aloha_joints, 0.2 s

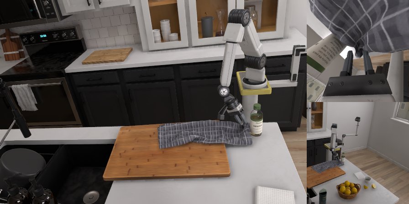R joints 37 26 135 52 38 -48, 390 -95 39, 20 46 -87, -53 -69 -49, 23. Camera 1486 -233 819, -84 -23 -49, -17 97 -16
[0.645, 0.454, 2.359, 0.901, 0.671, -0.832, 0.33]

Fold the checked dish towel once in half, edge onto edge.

[0.653, 0.359, 2.352, 0.755, 0.702, -0.676, 0.45]
